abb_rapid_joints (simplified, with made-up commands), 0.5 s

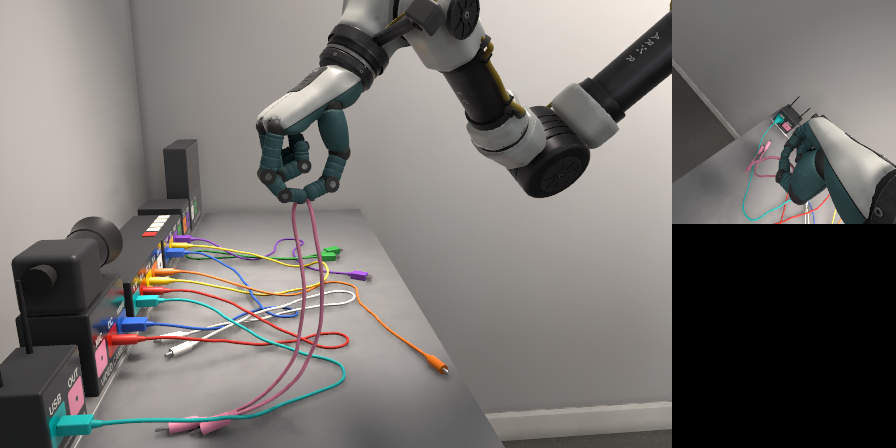R joints 22 35 109 29 -90 23, 514 -390 1009, 2 7 -100, 98 -21 1, 0, tips 18 42 106, 19 53 108, 7 45 63, -10 43 56, -22 42 51. Torso joints 384. Base. Camera 801 49 1132, -57 -77 -26, -80 60 0
MoveAbsJ [22.2,35.0,108.6,29.5,-89.9,22.6], v10, fine, tool0;
g_MoveTo 0.0;
Set_thumb [17.6,41.6,106.1];
Set_index [19.0,53.2,108.4];
Set_middle [6.8,45.0,62.8];
Set_ring [-10.2,43.0,56.0];
Set_little [-22.1,42.1,50.8];
Set_torso [384.1];
Set_base [0.0,0.0,0.0];

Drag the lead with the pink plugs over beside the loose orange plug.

MoveAbsJ [5.5,30.7,119.6,20.5,-85.2,27.2], v300, fine, tool0;
g_MoveTo 0.4;
Set_thumb [23.7,69.2,78.8];
Set_index [27.1,23.7,78.7];
Set_middle [6.8,45.0,62.9];
Set_ring [-10.4,43.3,56.0];
Set_little [-21.4,41.2,51.3];
Set_base [0.2,0.2,0.0];
